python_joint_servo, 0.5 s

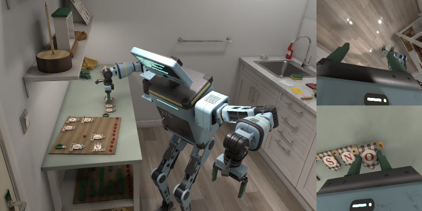R joints 111 134 -92 110 91 -82 11, 120 -667 40, -1 -1 -100, -58 -82 1, 47. L joints 16 114 12 85 113 -91 1, 428 579 214, 0 0 -100, 0 -100 0, 110. Torso joints 398. Base. Camera 1192 918 977, -64 -61 -47, -71 71 4
right.servo_j([1.931, 2.335, -1.614, 1.916, 1.595, -1.429, 0.195])
right.gripper.move(0.047)
left.servo_j([0.287, 1.989, 0.203, 1.490, 1.980, -1.597, 0.009])
left.gripper.move(0.110)
torso.move(0.398)
base.move(0.000, 0.000, 0.000)

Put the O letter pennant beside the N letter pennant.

right.servo_j([1.932, 2.330, -1.642, 1.917, 1.584, -1.404, 0.196])
right.gripper.move(0.037)
